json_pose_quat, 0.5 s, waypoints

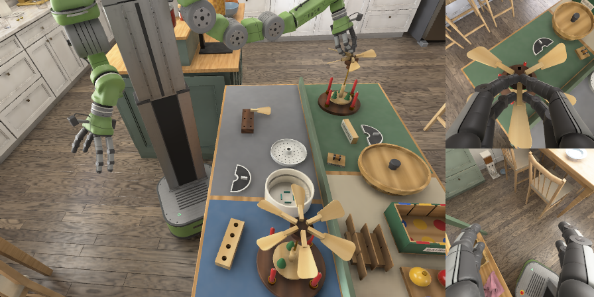R 390 -299 276, 31 -53 -79, -86 -50 0, 126, tips 18 -74 147, 18 74 147, -18 74 147, -18 -74 147. L 218 850 284, 48 19 -86, 38 -92 1, 0, tips 18 5 146, 18 -8 146, -18 -11 147, -18 11 147. Base. Camera 1062 -69 839, -67 21 -71, 37 93 -8
{"right": {"position": [0.390, -0.299, 0.276], "rotation": [0.162, 0.819, -0.472, 0.284], "gripper": 0.126, "thumb": [0.018, -0.074, 0.147], "index": [0.018, 0.074, 0.147], "middle": [-0.018, 0.074, 0.147], "ring": [-0.018, -0.074, 0.147]}, "left": {"position": [0.218, 0.850, 0.284], "rotation": [0.046, -0.945, -0.189, -0.261], "gripper": 0.000, "thumb": [0.018, 0.005, 0.146], "index": [0.018, -0.008, 0.146], "middle": [-0.018, -0.011, 0.147], "ring": [-0.018, 0.011, 0.147]}, "base": [0.000, 0.000, 0.000]}

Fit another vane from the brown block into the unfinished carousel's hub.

{"left": {"position": [0.218, 0.850, 0.275], "rotation": [0.046, -0.945, -0.189, -0.262], "thumb": [0.018, 0.003, 0.145], "index": [0.018, -0.004, 0.144], "middle": [-0.018, -0.004, 0.145], "ring": [-0.018, 0.005, 0.145]}}
